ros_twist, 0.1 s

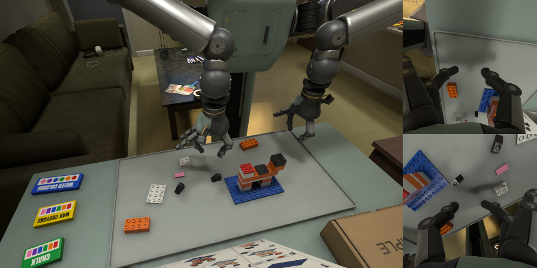R 479 -162 98, 0 -4 -100, -32 -95 4, 42, tips 0 -31 145, 23 100 132, 0 29 146, -23 102 129. L 398 138 87, -5 -2 -100, 97 23 -5, 43, tips 0 31 145, 23 -103 129, 0 -30 147, -23 -100 131. Base. Camera 936 -195 560, -76 1 -65, 4 100 -3

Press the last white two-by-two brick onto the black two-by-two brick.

right_twist: {linear: {x: -0.059, y: -0.214, z: -0.086}, angular: {x: 0.02, y: 0.00, z: 1.12}}
right_gripper: {position: 0.042}
right_thumb: {thumb_x: 0.000, thumb_y: 0.000, thumb_z: 0.000}
right_index: {index_x: 0.000, index_y: 0.000, index_z: 0.000}
right_middle: {middle_x: 0.000, middle_y: 0.000, middle_z: 0.000}
right_ring: {ring_x: 0.000, ring_y: 0.000, ring_z: 0.000}
left_twist: {linear: {x: 0.000, y: 0.000, z: 0.000}, angular: {x: 0.00, y: 0.00, z: 0.00}}
left_gripper: {position: 0.043}
left_thumb: {thumb_x: 0.000, thumb_y: 0.000, thumb_z: 0.000}
left_index: {index_x: 0.000, index_y: 0.000, index_z: 0.000}
left_middle: {middle_x: 0.000, middle_y: 0.000, middle_z: 0.000}
left_ring: {ring_x: 0.000, ring_y: 0.000, ring_z: 0.000}
cmd_vel: {linear: {x: 0.000, y: 0.000}, angular: {z: 0.00}}
